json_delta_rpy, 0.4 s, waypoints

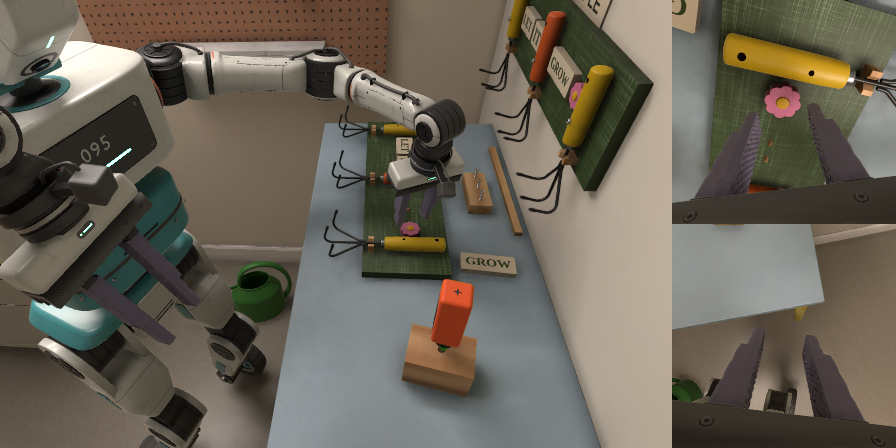R 376 -136 1134, 33 11 -94, 5 -99 -10, 40. L 530 331 933, -14 16 -98, -73 -69 -1, 49. Base. Camera 676 -282 1545, -33 62 -71, 90 43 -5

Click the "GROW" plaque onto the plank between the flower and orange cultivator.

{"right": {"position": {"x": 0.0, "y": 0.0, "z": -0.1}}, "left": {"position": {"x": 29.1, "y": -2.5, "z": 37.8}, "rotation": {"roll": -1.5, "pitch": -10.5, "yaw": 10.0}, "grip": 0.50}}
